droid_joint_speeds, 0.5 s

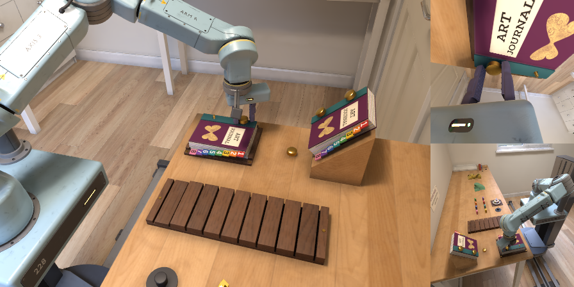R joints -77 62 -57 87 -102 -74 91, 468 417 57, 0 1 -100, -90 -43 0, 31. Torso joints 494. Base. Camera 653 -278 611, -26 70 -66, 95 29 -6

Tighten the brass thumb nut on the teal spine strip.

[0.13, -0.08, 0.17, -0.02, -0.18, 0.11, -1.84, 0.58, 0.000, 0.000, 0.000, 0.000]
